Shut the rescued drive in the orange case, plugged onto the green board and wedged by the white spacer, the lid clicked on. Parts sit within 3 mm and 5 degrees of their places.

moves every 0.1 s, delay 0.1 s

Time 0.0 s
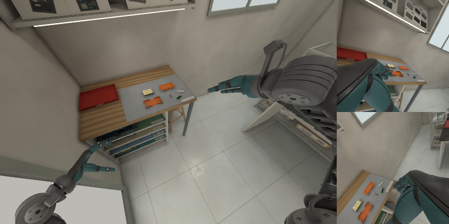C553 R544571333428559536564538567096t515488623i521606624m504606625r487607622e636581274 L437623283576554536536512407096t515512623i521394624m504394625r487393622e448652180

hold
R500498500 L500498500
R500492500e500492500 L500492500e500492500
R500484500e500484500 L500484500e500483500
R500477500e500476500 L500477500e499478501
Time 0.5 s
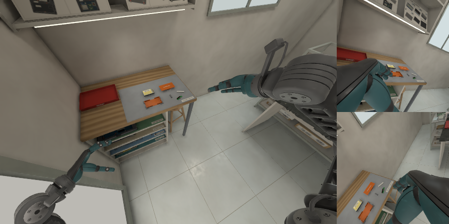C553 R544571333428559536564538567096t515488623i521606624m504606625r487607622e636581274 L437622283576554536536512407096t515512623i521394624m504394625r487393622e447653180

R500474500e501471499 L500474500e498479502
R500475500e501472499 L500475500e498479502
R500479500e500478500 L500479500e500479500
R500480500e500480500 L500480500e500479500
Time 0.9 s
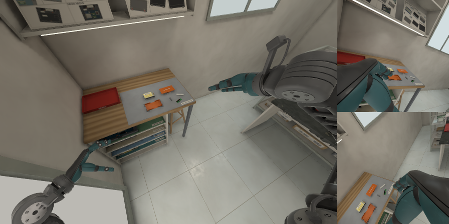C553 R544569333428559536564538567096t515488623i521606624m504606625r487607622e637579274 L437621283576554536536512407096t515512623i521394624m504394625r487393622e447653180

R500480500e500480500 L500480500e500479500
R500480500e500480500 L500480500e500479500
R500481500e499482501 L500481500e501479499
R500484500e498488501 L500484500e503479498
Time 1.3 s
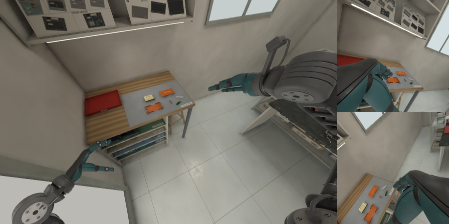C553 R544570333428559536564538567096t515488623i521606624m504606625r487607622e637579274 L437621283576554536536512407096t515512623i521394624m504394625r487393622e447653180

R500491500e498495501 L500491500e503486497
L500498500
hold
hold
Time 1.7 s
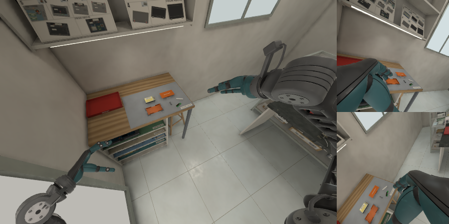C553 R544572333428559536564538567096t515488623i521606624m504606625r487607622e636581275 L437623283576554536536512407096t515512623i521394624m504394625r487393622e448652179

hold
hold
R500500500 B503500500
B511500500
B521500500
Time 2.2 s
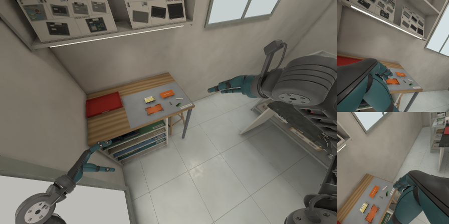C553 R544571333428559536564538567096t515488623i521606624m504606625r487607622e636581275 L437623283576554536536512407096t515512623i521394624m504394625r487393622e447652180

B531500500
B541500500
B549500500
B555500500
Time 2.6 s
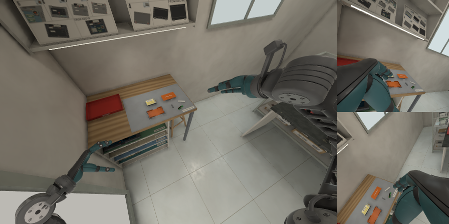C553 R544571333428559536564538567096t515488623i521606624m504606625r487607622e636581275 L437623283576554536536512407096t515512623i521394624m504394625r487393622e447652180

B560500500
B565500500
B568500500
B569500500
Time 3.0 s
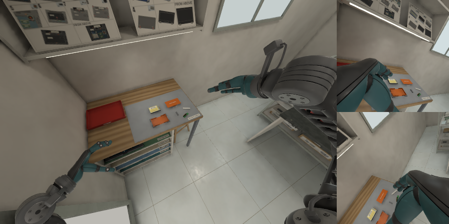C553 R544571333428559536564538567096t515488623i521606624m504606625r487607622e636581275 L437623283576554536536512407096t515512623i521394624m504394625r487393622e448652180

B568500500
B567500500
B563500500
B558500500
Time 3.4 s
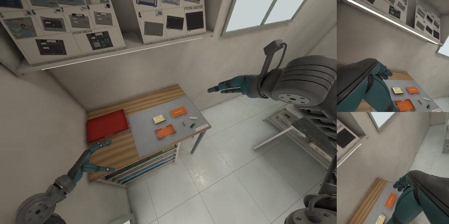C553 R544571333428559536564538567096t515488623i521606624m504606625r487607622e636581275 L437623283576554536536512407096t515512623i521394624m504394625r487393622e448652180

B552500500
B545500500
B537500500
B527500500
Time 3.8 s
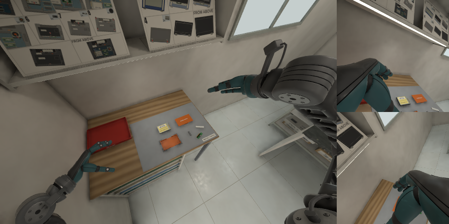C553 R544571333428559536564538567096t515488623i521606624m504606625r487607622e636581274 L437623283576554536536512407096t515512623i521394624m504394625r487393622e448652179

B517500500
B507500500
hold
hold
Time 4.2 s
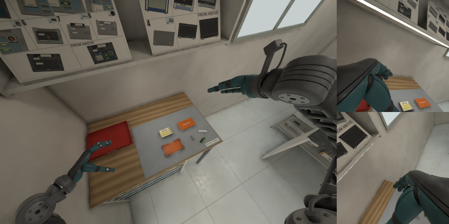C553 R544571333428559536564538567096t515488623i521606624m504606625r487607622e636581274 L437623283576554536536512407096t515512623i521394624m504394625r487393622e448652179

Rm500499500 B501500500
Ri498500500m500488501r500494501
Ri496500500m500457488r500467498
Ri495500500m502442464r502438474
